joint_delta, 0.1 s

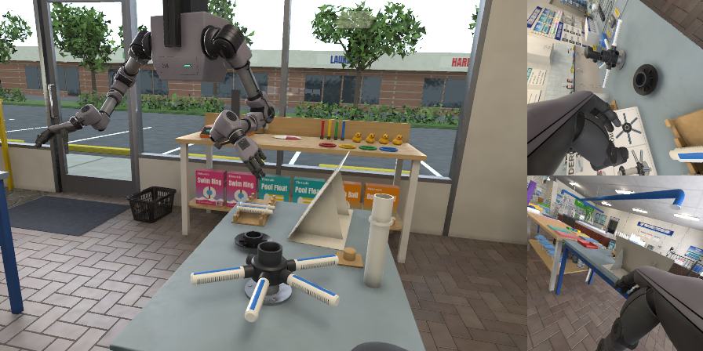R joints -51 58 106 -37 -39 133, 322 -525 213, 38 0 -93, 65 -71 26, 96, tips 15 -12 123, 26 105 124, 5 106 125, -16 106 122, -40 102 103. L joints -42 8 126 -40 -85 37, 134 427 206, -48 39 -79, -73 -67 12, 34, tips 15 -22 125, 23 -71 126, 5 -71 125, -11 -40 66, -27 -38 59. Torso joints 601. Base. Camera 1174 1000 497, -86 -45 -25, -48 88 4

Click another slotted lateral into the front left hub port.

R500499500500500500500 L470471475519595455499t500500500i500499500m500499500r500500500l500500500 B500500500
